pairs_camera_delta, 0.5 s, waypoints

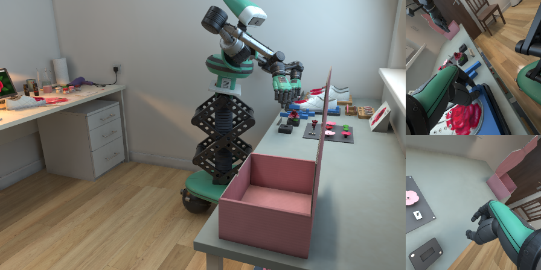R 363 -126 1455, 2 94 34, 10 34 -94, 13, tips 15 27 124, 15 67 126, 7 43 74, -10 40 66, -22 40 59. L 516 -194 1920, 2 98 20, 38 -20 90, 0, tips 16 -37 124, 16 -58 125, 6 -45 63, -10 -43 56, -22 -42 51. Base. Camera 519, -2 -94 -34

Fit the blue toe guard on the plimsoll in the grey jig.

R: position x=+0 y=+0 z=+0 grip=-1 thumb thumb_x=-1 thumb_y=+0 thumb_z=+0 index index_x=+0 index_y=+0 index_z=+0 middle middle_x=+0 middle_y=+0 middle_z=+0 ring ring_x=+0 ring_y=+0 ring_z=+0 little little_x=+0 little_y=+0 little_z=+0 | L: position x=+1 y=+9 z=+4 rotation rx=+5.1 ry=+0.2 rz=-2.3 thumb thumb_x=+3 thumb_y=-25 thumb_z=-11 index index_x=+6 index_y=+27 index_z=-13 middle middle_x=+0 middle_y=+0 middle_z=+1 ring ring_x=+0 ring_y=+0 ring_z=+0 little little_x=+1 little_y=+0 little_z=+1 | base forward=+0 left=+0 turn_left=+0.0
